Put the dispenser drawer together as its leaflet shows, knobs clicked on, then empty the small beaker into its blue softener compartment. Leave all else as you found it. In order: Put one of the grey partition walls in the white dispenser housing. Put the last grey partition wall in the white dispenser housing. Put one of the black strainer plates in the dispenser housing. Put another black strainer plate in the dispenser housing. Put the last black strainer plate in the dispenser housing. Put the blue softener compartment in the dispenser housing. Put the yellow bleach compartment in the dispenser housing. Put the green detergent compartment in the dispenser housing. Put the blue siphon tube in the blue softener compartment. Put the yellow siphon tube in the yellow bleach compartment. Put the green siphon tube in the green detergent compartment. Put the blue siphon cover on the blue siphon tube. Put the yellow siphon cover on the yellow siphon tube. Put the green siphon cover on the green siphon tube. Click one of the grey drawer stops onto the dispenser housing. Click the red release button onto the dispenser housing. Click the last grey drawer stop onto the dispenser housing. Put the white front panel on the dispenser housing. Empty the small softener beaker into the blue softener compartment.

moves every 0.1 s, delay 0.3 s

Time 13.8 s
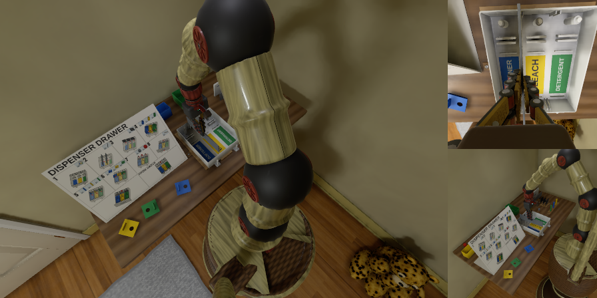C561 R480686380506600494574500567003e509542320

R503502498503500502500
R502502498502500501500
R501501498
R500499498500501501500
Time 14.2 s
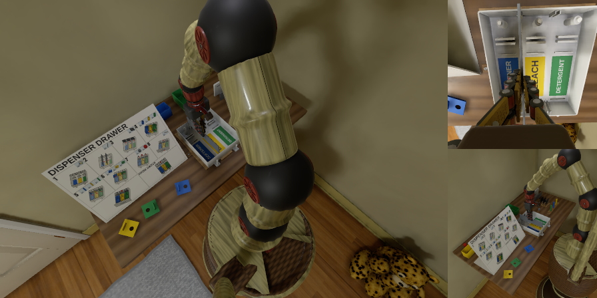C561 R480687380503600497574500568003e510542319

R499499498501502501500
hold
R500499498
R501500498
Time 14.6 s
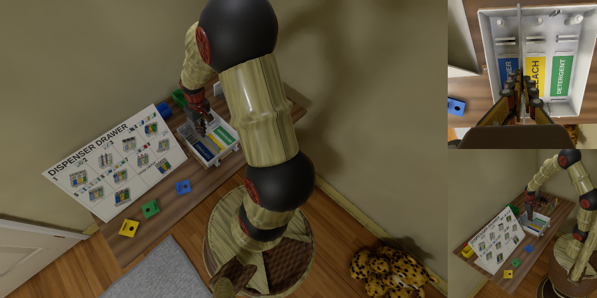C561 R480688380502600497574500567003e510541319

R502502499501500501500
R502502499
R502500499501500501500
hold
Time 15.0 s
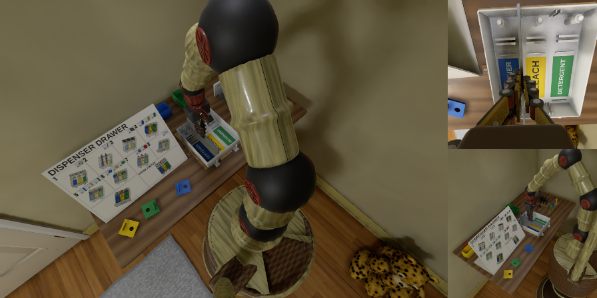C561 R480689379502600498575500567003e510541318

hold
R501504500
R501510500
R501515500
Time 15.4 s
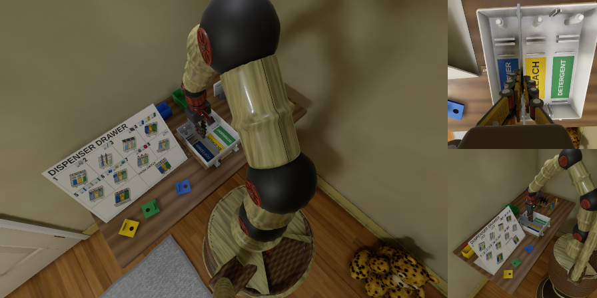C561 R480690379501600500575500567003e511541318

R501516500
R501514499
R501509499
R501504499
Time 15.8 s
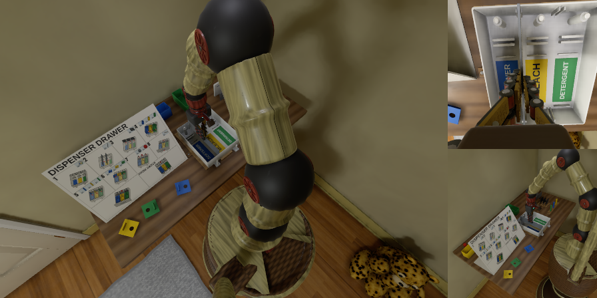C561 R480695379501600499575500567003e510543321

hold
hold
hold
R500500500499500500510
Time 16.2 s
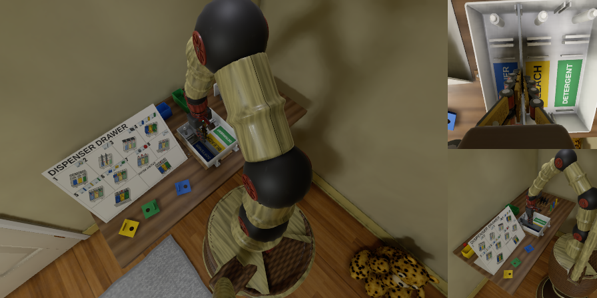C561 R481699379500600500575500567003e508545323

hold
hold
hold
hold
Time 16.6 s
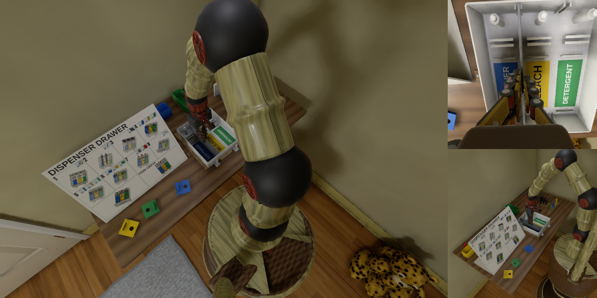C561 R480699380500600500575500567003e508546324

R501498499
R501490499
R501482499
R502478502501501500500
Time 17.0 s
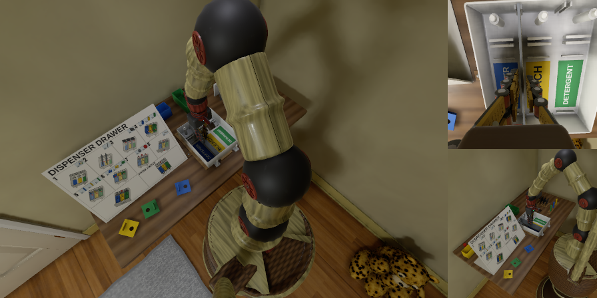C561 R480699379500600499575500567016e508546324

R504479507500504500500
R508485516500509500500
R511491527500515500500
R517495539500521500500
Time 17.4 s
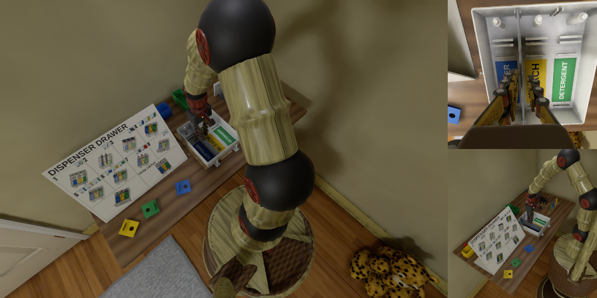C561 R481692380500600500575500566016e510543321

R521495549500527500500
R525495555500531499500
R526494559501533499500
R527494560501533499500
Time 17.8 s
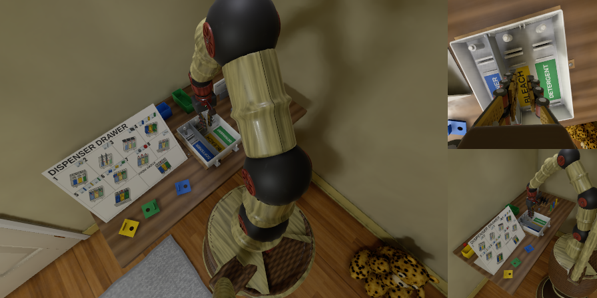C561 R486689394500600499589500545016e512544325

R526493561501533499500
R526493561501534499500
R526493560502534499500
R526494559502533499500
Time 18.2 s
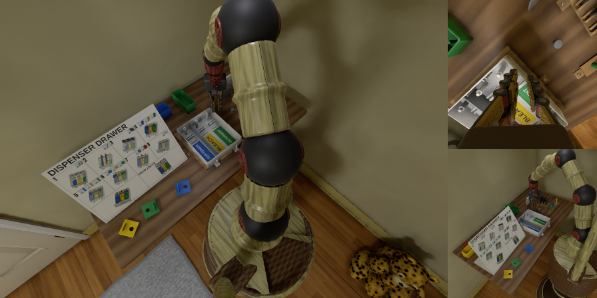C561 R497687419500600498600500498016e516550339

R524494557502531499500
R520494549501527500500
R516495539501523500500
R512496527502516499500
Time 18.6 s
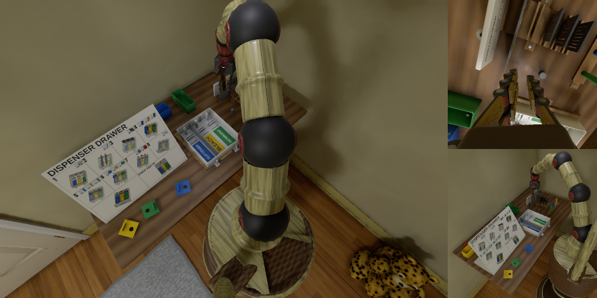C561 R508685444500600499587499451016e520561353

R507496517502510499500
R502497507
R500497501501501500500
hold
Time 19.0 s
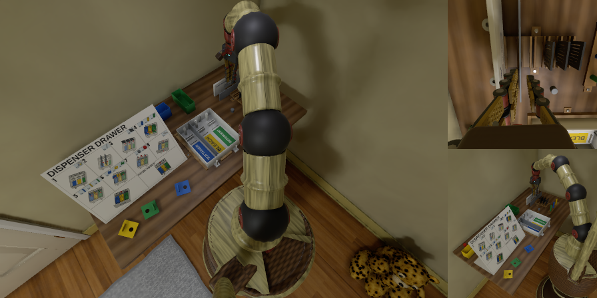C561 R514684460500600499569499427016e523571363

hold
hold
hold
hold
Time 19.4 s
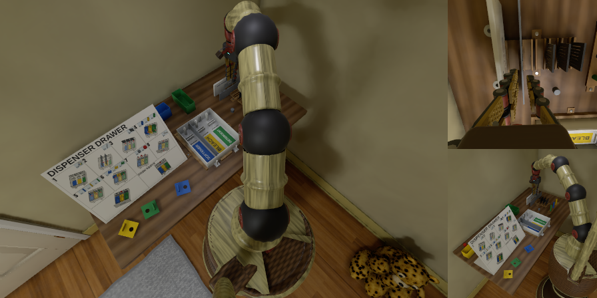C561 R515683461500600500567500426016e524573365

R499498498
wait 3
R504504502
R509511506
R513520509
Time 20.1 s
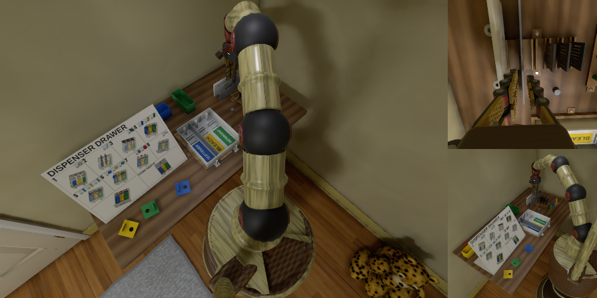C561 R515684461500600500567500426016e524573365

R514525510
R510524506
R504518502501501500484
R500509499
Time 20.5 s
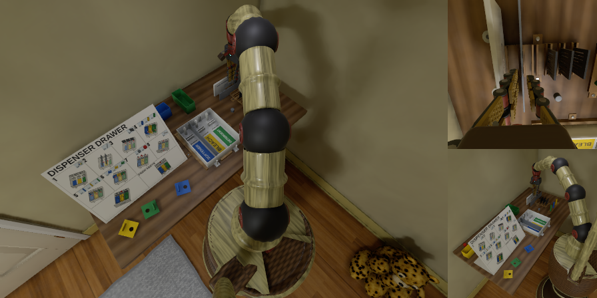C561 R518688464500600500567500426016e525577368

R499503497
R499500498
R500499499
hold
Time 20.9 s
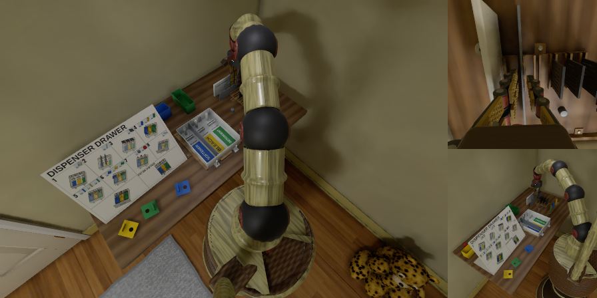C561 R520697466500600500566500425016e526582371

hold
hold
hold
hold
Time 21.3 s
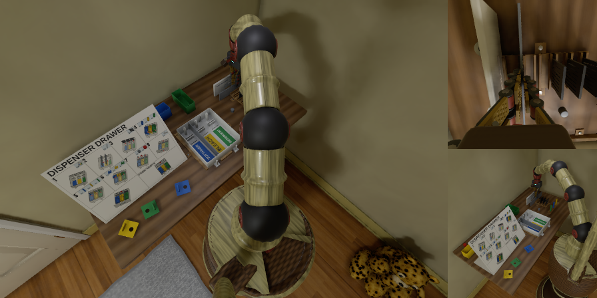C561 R520698466500600500566500425003e526583371

R500491498
R500483498500499500500
R499475496500498500500
R497474491500496500500
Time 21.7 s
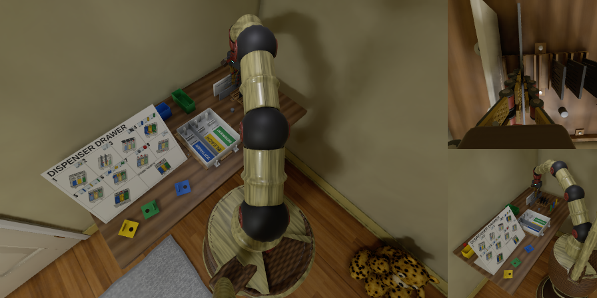C561 R520698466500600500566500425003e526583371

R493477482500490500500
R490483471499484500500
R486485459499477500500
R482483451498472501500
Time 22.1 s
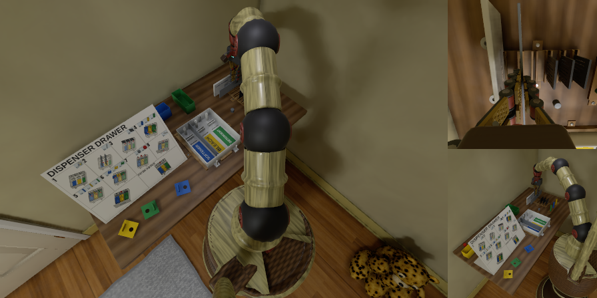C561 R519689464500600500570500429003e526578368

R480481444498468501500
R478483440498466501500
R478487438498464500500
R478490438497464500500
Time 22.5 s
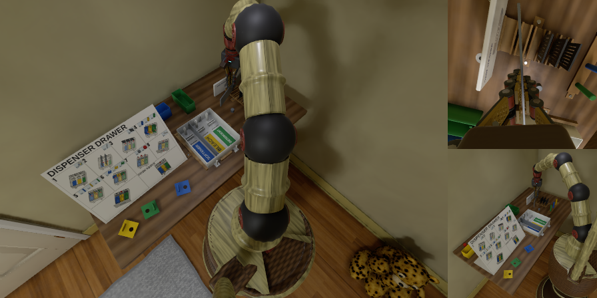C561 R513683446500600499591500458003e524564357

R478495438497464500500
R478499439497464500500
R479502442497466500500
R481502447498469500500
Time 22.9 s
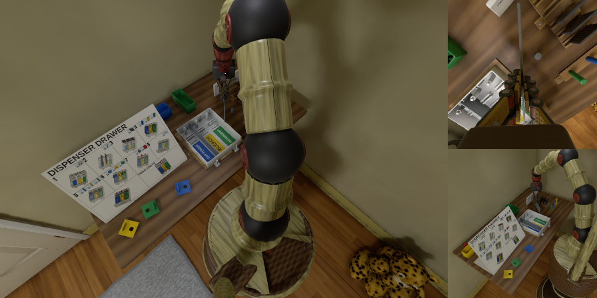C561 R504678421501600498600499509003e520550340

R485502457498475500500
R489502467498481500500
R493504480499488500500
R497505490499494501500
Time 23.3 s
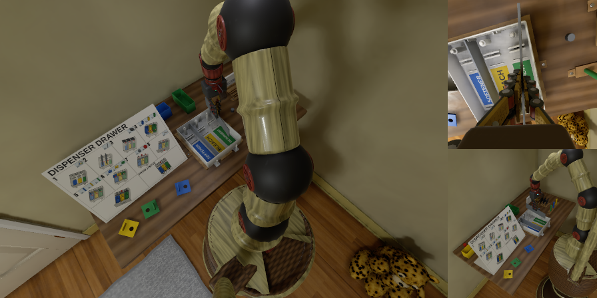C561 R496680398503600497584499554003e517543326

R499502496499498501500
R500500498
hold
hold
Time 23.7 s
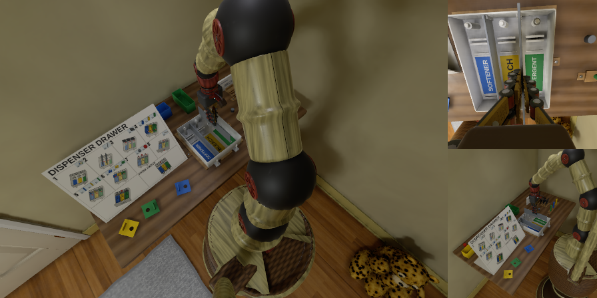C561 R493682391504600496575500566003e516541322

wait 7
R501498499
hold
hold
hold
R500501500500500499500
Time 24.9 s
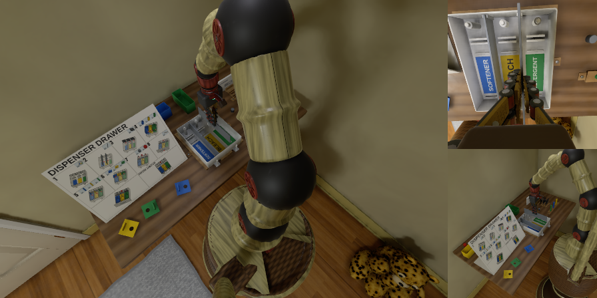C561 R493682391503600496575500566003e516541322

R500504500
R500505499
R500504499
R500503499500500500500
R500502499
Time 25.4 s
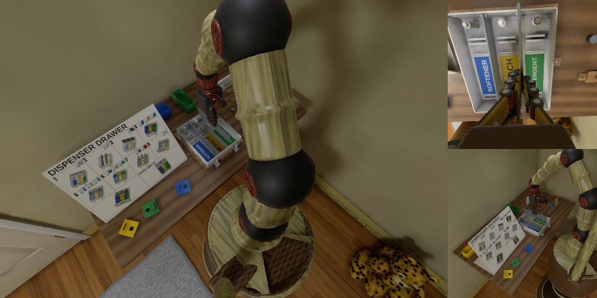C561 R493684391505600495575500566003e515542323

R500501499500499499500
R499500498499499499500
hold
R499501499499499499500
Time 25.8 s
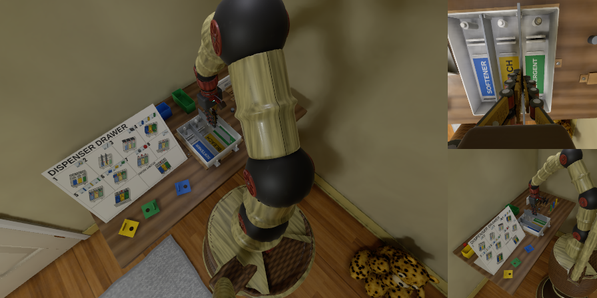C561 R493685391504600496575500566003e515543324

R499501501500499500500
R500501501500499501500
R501501500501499502500
R502503499503500502500
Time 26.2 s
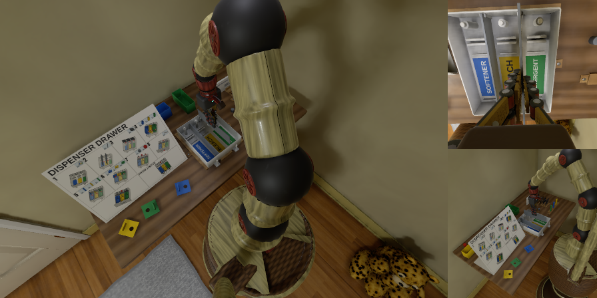C561 R492686391506600495574499567003e514543324

R501503498503500502500
R501502498502500502500
R500500498501501501500
R500499498
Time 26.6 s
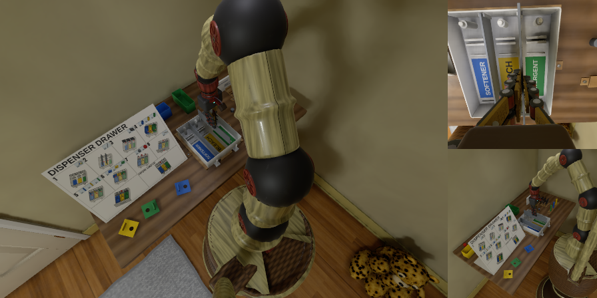C561 R492688391503600497574499567003e515543325

R499499497501502501500
hold
R500499498
hold
